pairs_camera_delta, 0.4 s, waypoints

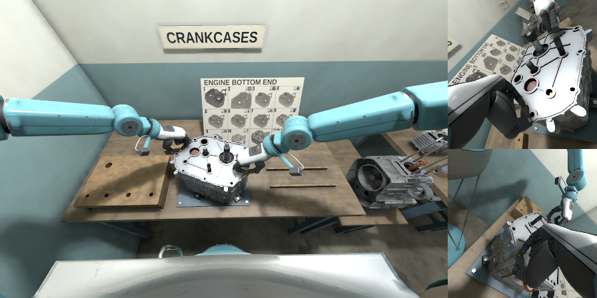R 79 82 530, 0 61 79, -100 -7 6, 1, tips 18 34 106, 19 56 108, 6 43 69. L -170 4 589, 1 61 79, -82 46 -35, 1, tips 18 -34 107, 19 -55 109, 7 -45 64. Base. Camera 652, 0 -61 -79

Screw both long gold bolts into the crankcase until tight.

R: position x=-1 y=+0 z=+1 rotation rx=-0.1 ry=+11.1 rz=+14.4 grip=-1 thumb thumb_x=+0 thumb_y=+3 thumb_z=-2 index index_x=+1 index_y=-4 index_z=-2 middle middle_x=+0 middle_y=+0 middle_z=+0 | L: position x=+0 y=+1 z=+1 rotation rx=-0.1 ry=+11.1 rz=+15.1 grip=-1 thumb thumb_x=+1 thumb_y=-10 thumb_z=-5 index index_x=+2 index_y=+10 index_z=-6 middle middle_x=+0 middle_y=+0 middle_z=+0 | base forward=+0 left=+0 turn_left=+0.0
